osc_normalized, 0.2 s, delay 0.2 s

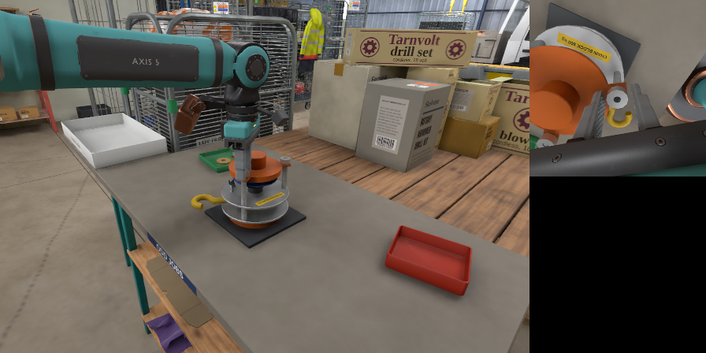R 645 -32 167, 0 0 -100, -82 -58 0, 33. Base. Camera 260 -521 454, 61 66 -43, 74 -67 2

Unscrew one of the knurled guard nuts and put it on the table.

[-0.001, 0.003, -0.001, 0.006, -0.010, -0.655, 0.39, 0.000, 0.000, 0.000]
